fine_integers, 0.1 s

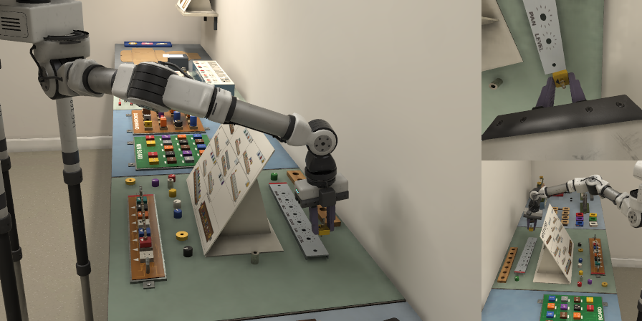R 928 -26 84, 12 8 -99, 84 51 15, 27. Base. Camera 1043 -1067 670, -27 88 -39, 95 31 4
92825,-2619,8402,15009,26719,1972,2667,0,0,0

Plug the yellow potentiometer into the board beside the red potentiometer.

94200,-8591,8402,14995,26679,1941,0,20,-4,1
